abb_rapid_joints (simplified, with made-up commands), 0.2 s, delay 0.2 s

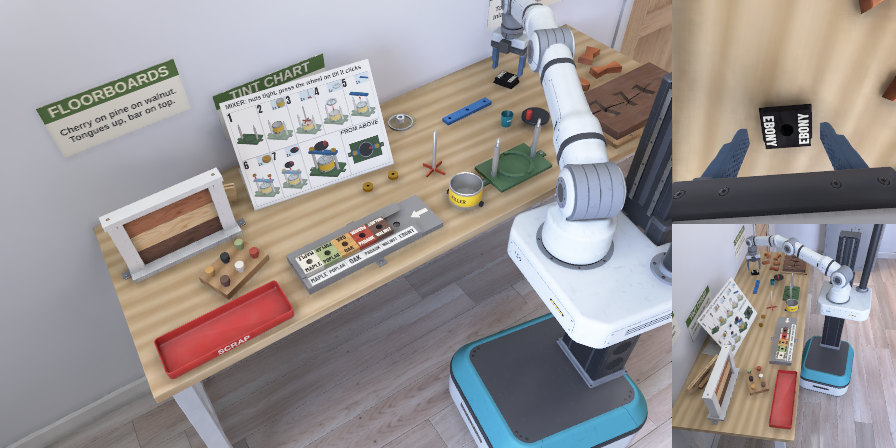R joints 110 72 34 0 75 42, -196 -713 50, -1 1 -100, -48 88 1, 78. Torso joints 523. Base. Camera 751 659 1119, -15 -66 -73, -94 33 -10
MoveAbsJ [109.6,71.6,33.6,-0.4,74.9,41.8], v10, fine, tool0;
g_MoveTo 78.0;
Set_torso [523.2];
Set_base [0.0,0.0,0.0];

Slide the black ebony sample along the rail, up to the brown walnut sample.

MoveAbsJ [109.7,70.5,37.9,-0.1,71.3,42.2], v100, fine, tool0;
Set_base [0.2,0.0,0.0];
